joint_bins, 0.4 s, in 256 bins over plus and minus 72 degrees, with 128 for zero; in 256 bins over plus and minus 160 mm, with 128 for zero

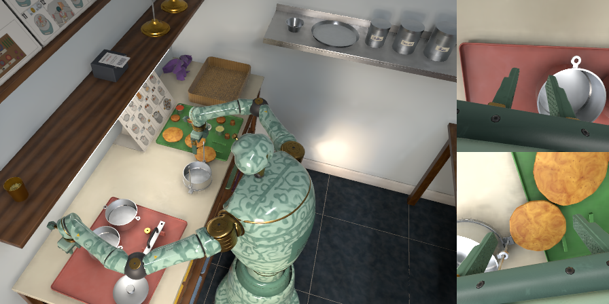R joints 106 35 -100 83 125 -99 62, 582 -203 86, -1 0 -100, 28 -96 0, 110. L joints 87 63 -63 61 108 -103 -145, 589 565 121, 23 4 -97, 13 -99 -1, 40. Torso joints 240. Base. Camera -304 800 1556, 38 -54 -75, -79 -61 4

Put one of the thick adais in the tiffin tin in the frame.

126 131 128 132 125 130 128 255 128 128 128 128 128 128 128 92 128 128 128 128
